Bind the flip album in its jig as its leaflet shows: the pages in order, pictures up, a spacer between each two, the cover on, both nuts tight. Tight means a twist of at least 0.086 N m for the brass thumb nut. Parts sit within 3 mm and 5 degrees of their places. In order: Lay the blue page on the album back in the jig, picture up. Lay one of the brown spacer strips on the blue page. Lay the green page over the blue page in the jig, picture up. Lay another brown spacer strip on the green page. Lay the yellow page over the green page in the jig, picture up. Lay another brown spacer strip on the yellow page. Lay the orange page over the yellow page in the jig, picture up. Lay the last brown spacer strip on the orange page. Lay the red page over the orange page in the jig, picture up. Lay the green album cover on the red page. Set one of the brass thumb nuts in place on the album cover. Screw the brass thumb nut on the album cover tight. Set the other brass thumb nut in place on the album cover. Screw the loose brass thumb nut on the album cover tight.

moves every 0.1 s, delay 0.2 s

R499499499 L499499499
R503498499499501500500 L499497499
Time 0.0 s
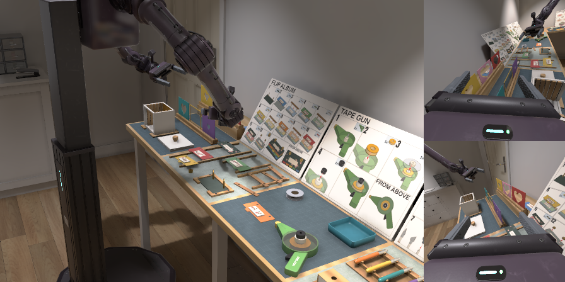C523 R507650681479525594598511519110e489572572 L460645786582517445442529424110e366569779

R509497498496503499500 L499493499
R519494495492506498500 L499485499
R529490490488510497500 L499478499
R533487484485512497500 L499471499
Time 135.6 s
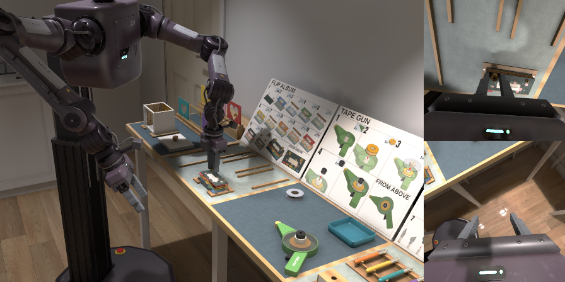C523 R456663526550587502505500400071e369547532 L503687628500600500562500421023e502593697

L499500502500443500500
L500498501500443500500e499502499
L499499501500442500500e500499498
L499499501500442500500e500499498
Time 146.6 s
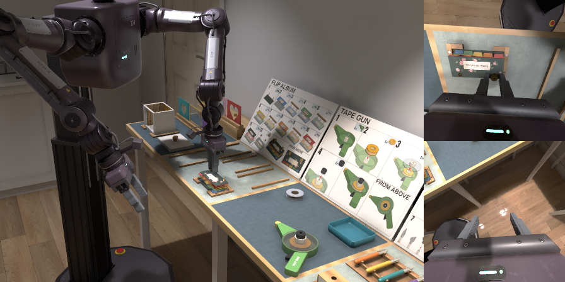C523 R456663526550587502505500400071e369547532 L503688628500600500456500590023e504566683

L499500502500445500500
L499500502500443500500
L499499501500442500500
L499499501500442499500
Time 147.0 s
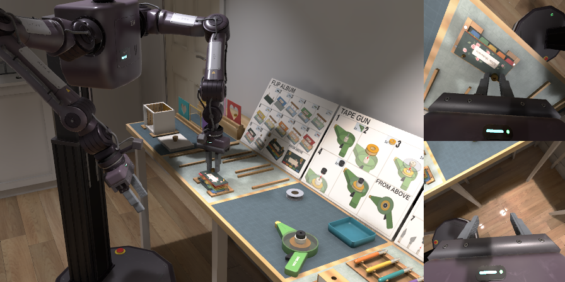C523 R456663526550587502505500400071e369547532 L503688628500600500409500542023e505572687

L499500501500443499500
L499500501500443500500
L500499501500443500500
L499499502500443500500
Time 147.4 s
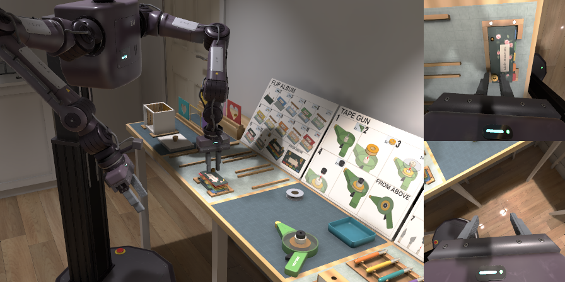C523 R456663526550587502505500400071e369547532 L503688628500600501410500456023e505581692

L499500501500442500500
L500500501500442499500
L499499501500443499500
L499499501500443500500e496512502
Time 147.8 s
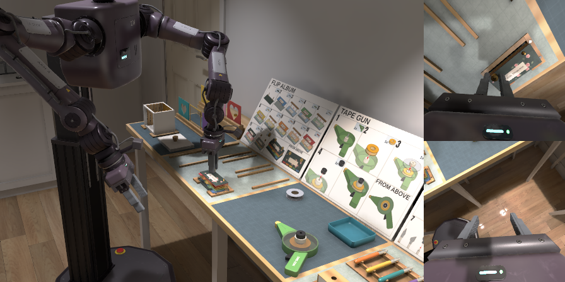C523 R456663526550587502505500400071e369547532 L503688628500600501477500403023e503589696

L499500501500443500500e499503499
L499500501500443500500
L499499501500443500500e499502499
L500499502500443500500e500498498
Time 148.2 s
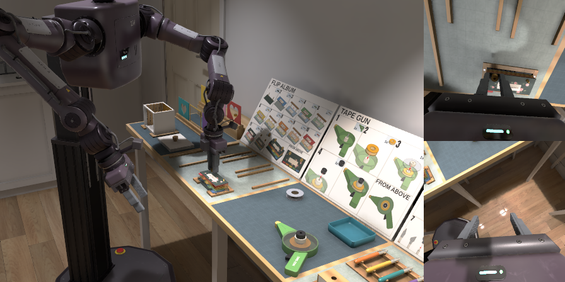C523 R456663526550587502505500400071e369548532 L503688628500600500560501420023e502593697

L500499501500443500500e500499498
L499500501500442500500e500500498
L499499501500442500500e500501499
L499499501500443500500e500499498
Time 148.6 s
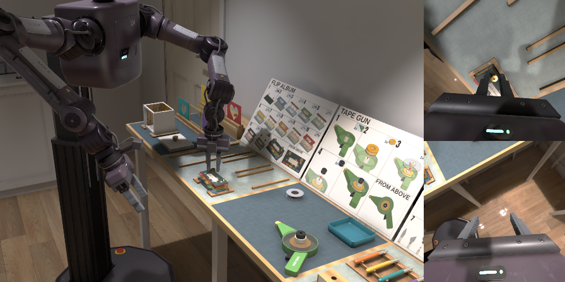C523 R456663526550587502505500400071e369547532 L503688628499600500600501495023e502594698

L499500501500443500500
L499499500500442500500e496509501
L499500501500442500500
L500499501500447499490
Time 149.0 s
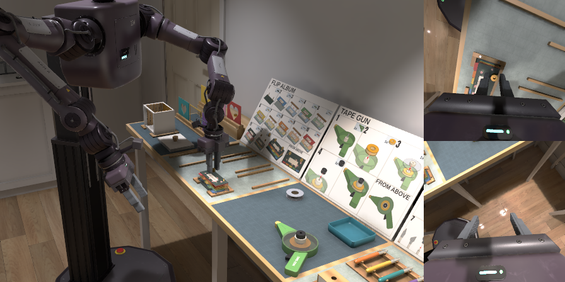C523 R456663526550587502505500400071e369547532 L503688628499600500567501574023e501595698

L499500502500467500500
hold
L500499501
L499499501500500500500
